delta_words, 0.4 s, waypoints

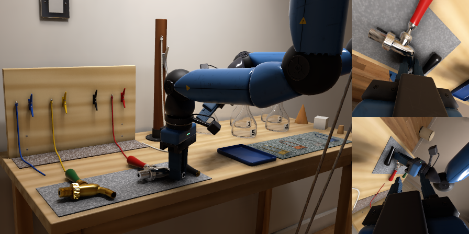R 86 202 984, -55 52 -66, 20 -68 -70, 50. L 16 342 896, 1 100 8, 50 -7 86, 16. Camera 357, 1 22 98, 100 -3 0

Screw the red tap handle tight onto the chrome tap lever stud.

R right 1 L left 1 away 1 tipnear 4 ccw 1 close 16
